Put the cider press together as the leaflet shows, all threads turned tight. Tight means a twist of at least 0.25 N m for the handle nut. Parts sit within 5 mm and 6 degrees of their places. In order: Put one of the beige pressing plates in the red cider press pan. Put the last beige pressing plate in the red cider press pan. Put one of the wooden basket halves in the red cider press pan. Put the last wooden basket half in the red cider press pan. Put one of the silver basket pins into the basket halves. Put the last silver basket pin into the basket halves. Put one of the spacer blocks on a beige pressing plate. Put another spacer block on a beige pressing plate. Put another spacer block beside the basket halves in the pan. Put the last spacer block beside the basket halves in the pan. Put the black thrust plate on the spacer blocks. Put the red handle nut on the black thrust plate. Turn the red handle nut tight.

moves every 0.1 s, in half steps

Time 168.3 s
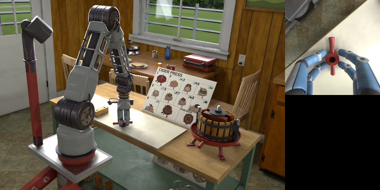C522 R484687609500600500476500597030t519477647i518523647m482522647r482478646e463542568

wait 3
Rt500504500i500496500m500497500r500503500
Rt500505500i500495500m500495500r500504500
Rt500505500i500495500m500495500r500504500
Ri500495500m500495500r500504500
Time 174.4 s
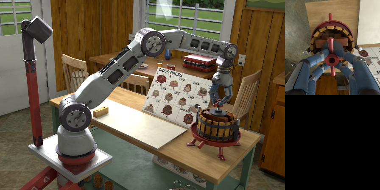C522 R603635571501600500429501571013t520485645i518514646m482510646r482488646e513561543

R500500500500586500500
R500500500500604500500
R500500500500614500500
R500500500502618501500
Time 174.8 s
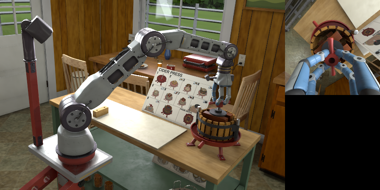C522 R604635571501600499490501600013t520485645i518514645m482510646r482488646e514561543

R499500502502618501500
R499500502501618503500
R499500502501618503500
R499500502502618501500
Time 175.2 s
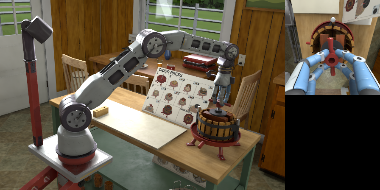C522 R604635570500600499560501580013t520485645i518514645m482510646r482488646e515562543

R499500502502618501500
R500500504502618501500
R500500504502618501500
R500500504500616500500
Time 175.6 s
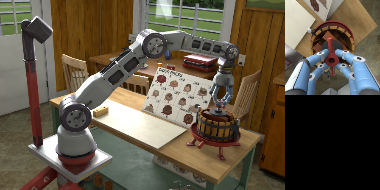C522 R604636570499600499600501498012t519485645i518514645m482510646r482488646e515562543

R500500504501616498500
R501500506503616499500
R501500506503606499500
R501498506503590499500
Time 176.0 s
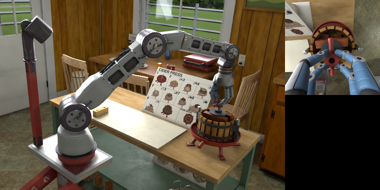C522 R604636570499600500574501433011t519486645i518513645m482510646r482488646e514562542

R501496506501554498500
R503494507501522498500
R503492507
R503490507
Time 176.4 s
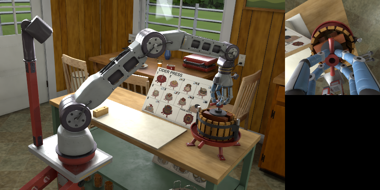C522 R603636570499600500548501412010t519487645i518513645m482510646r482488646e514561542

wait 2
R502490504t499504498i500492497m500490496r500510496
Rt500499500i500499500m500499500r500501500
R504488505i500501500m500501500r500499500
R504486505t500499500
R502486504t500499500i500500499m500500499r500499499
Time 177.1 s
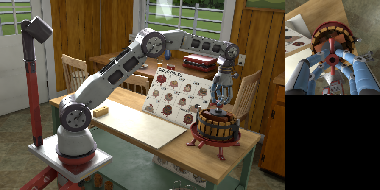C522 R603635570499600501548501412014t520486645i518516646m482513647r482486647e514561542

R502482504t500499500i500500499m500499499
R502472504500498500500t500495500i500504499m500503498r500496499
R502466501t499493500i500507500m500507498r500493499
R500472500t499495501i500506501m500508499
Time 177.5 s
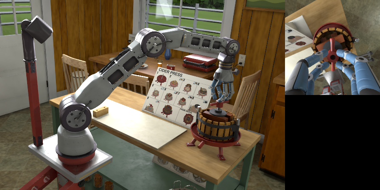C522 R604629571499600501548501412023t519481645i518519645m482517646r482482646e514561542

R500482500i500502501m500505500r500496500
R500492500i500500501m500502501r500499501
R500498500
hold
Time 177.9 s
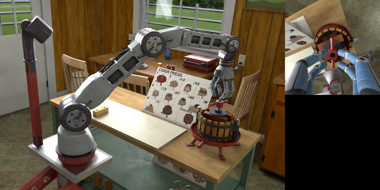C522 R604627570499600501549501413027t519478646i518522647m482523647r482478647e514561542

hold
Rm500499500
Rt500510502i500498502m500497502r500502502
Rt500527501i500497506m500496506r500504506
Rt500545493i500493508m500493508r500508508
Rt500551483i500488506m500488506r500513506
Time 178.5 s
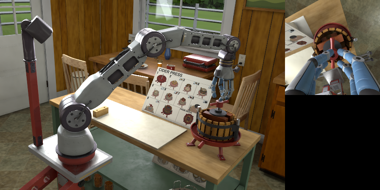C522 R604627570499600501549501413000t519505648i518520653m482520653r482480653e514561542

Rr500511502
Rt500523486i500485499m500492500
Rt500510493i500489500
Rt498505496i500480496m500496497r500504497
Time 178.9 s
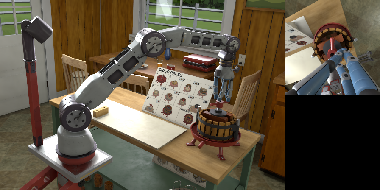C522 R604627570499600501549501413000t519523644i518533658m482510656r482490655e514561542

Rt491497499i500475485m500494486r500506486
Rt485486500i500478466m500496467r500504468
Rt485484499i500484456m500504459r500496459
Rt492485501i500491462m500505467r500495467
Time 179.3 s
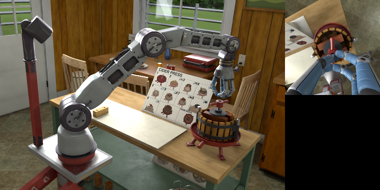C522 R604627570499600501549501413000t506511645i518515639m482506635r482494635e514561542

Rt496490500i500502483m500503485
Rt498495501i500505497m500504497r500496497
Ri500502497m500502497r500498498
R500500496
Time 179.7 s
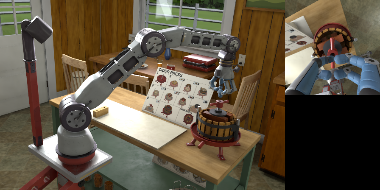C522 R604627570499600501549501413000t501499646i518512612m482511611r482489610e514561542

R503500476i500499497r500500498
R506504454498500499500t500501500
R505514448
R499526457t500501501
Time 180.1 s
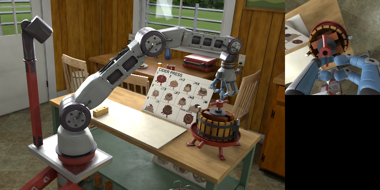C522 R605628563500600500549500413000t500500646i518512609m482511608r482489608e513559539

R486536474
R473538490
R457528511
R451514528
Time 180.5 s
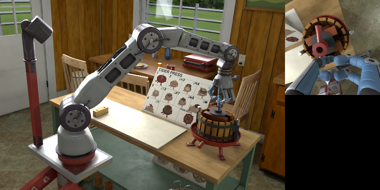C522 R599635561500600500549500413000t500500647i518512609m482511608r482489608e509555537

R456504557
R471502579500498500500
R506502587500496500500
R542502575500496500500t500497501
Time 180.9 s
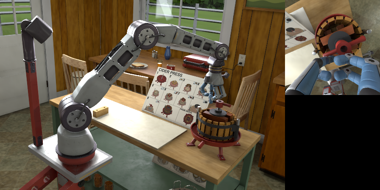C522 R594635574500600500550500413000t500502646i518512609m482511608r482489608e507555543

R572506546
R586502510500498500500
R581502466500496500500t500499500
R561504434
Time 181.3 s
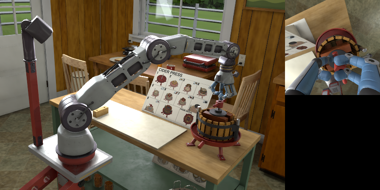C522 R610636578500600499552500414000t500498648i518512609m482511608r482489608e520571547

R522500414501498498500t500501499
R486502415501498498500t500503499
R445498434501496498500t500503499
R422502462500496500500t500503499
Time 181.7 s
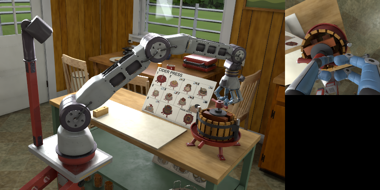C522 R608637562500600500553500415000t501500647i518512609m482511608r482489608e517563539

R413500506t499501499
R424502544499496502500
R454502575
R490502586t499496502
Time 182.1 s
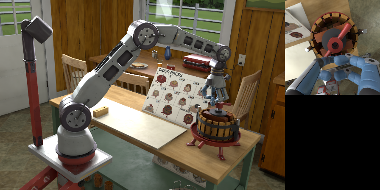C522 R594637568500600500555500417000t500503645i518512609m482511608r482489608e506553540

R532504580500498500500t500499501
R562502559500496500500
R584504521500496500500t501500500
R586502484500496500500t501497501
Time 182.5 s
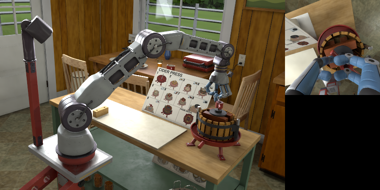C522 R604637580500600500557500418000t499501646i518512609m482511608r482489608e516565548

R568502442
R538502418501498498500
R495500411501496498500
R456500424t500502499
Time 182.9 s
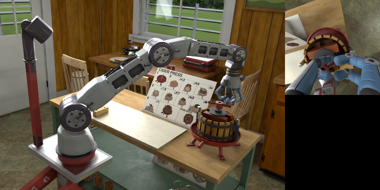C522 R612638566500600500559500419000t501497648i518512609m482511608r482489608e521569541

R425498454500498500500t500503499
R414502490500498500500
R421502535499496502500
R442502565499496502500
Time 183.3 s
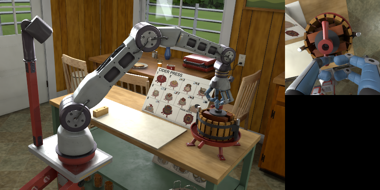C522 R597637563500600500560500420000t501502646i518512609m482511608r482489608e508554538

R479504584t499498501
R517502585500498500500t499497501
R558504565500496500500
R579502536t500497501
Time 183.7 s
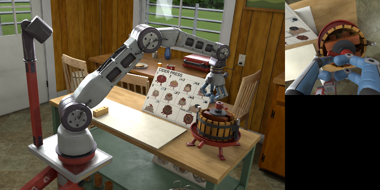C522 R597638578500600500562500421000t500501646i518512609m482511608r482489608e511560546

R585504493500498500500
R576502456500496500500
R548502424
R514502414501498498500t501502500
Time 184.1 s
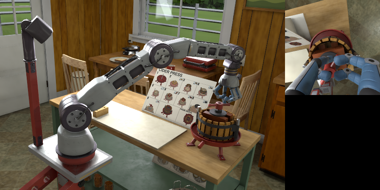C522 R613639572499600500564500423000t500497648i518512609m482511608r482489608e523573545

R489498429501498498500t501503499
R479500455t500504499
R484500480t500503499
hold
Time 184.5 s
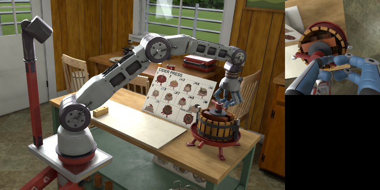C522 R610638562500600500565500424000t501501647i518512609m482511608r482489608e519565539

hold
hold
R479500492
R456502486500498500500
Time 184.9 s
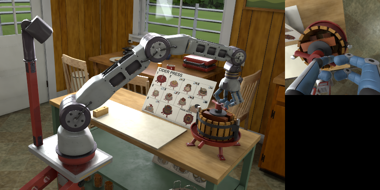C522 R610639562500600500565500424000t501501647i518512609m482511608r482489608e518564538

R429500500t499499500
R419502527500496500500t499498500
R433500560
R464502582499496502500t499496501
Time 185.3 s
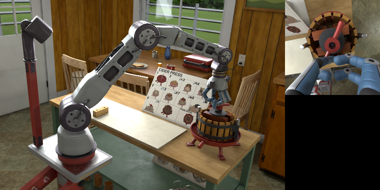C522 R595638566501600500566500425000t500502646i518512609m482511608r482489608e506553539

R511504587
R548502573500496500500t500497501
R578504541t500498501
R589502502500496500500
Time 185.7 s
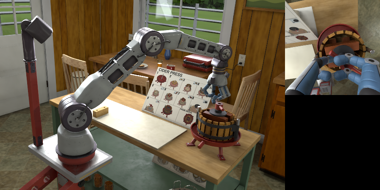C522 R602639580500600500568500427000t499498647i518512609m482511608r482489608e514563547

R579504458t501500500
R555502426500498500500t501500500
R510500409501498498500t501501499
R471502415501496498500t500503499
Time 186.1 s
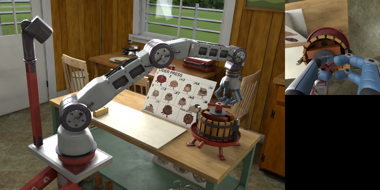C522 R613640568500600500570500428000t500496648i518512609m482511608r482489608e522571543

R432498442t500503499
R413502480500496500500t499502499
R413500525
R433502560499496502500
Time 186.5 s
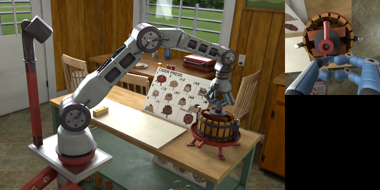C522 R598639563501600500571500430000t500502645i518512609m482511608r482489608e508554538

R472504584t500498501
R512504589t500497502
R553504569t500496502
R577502542
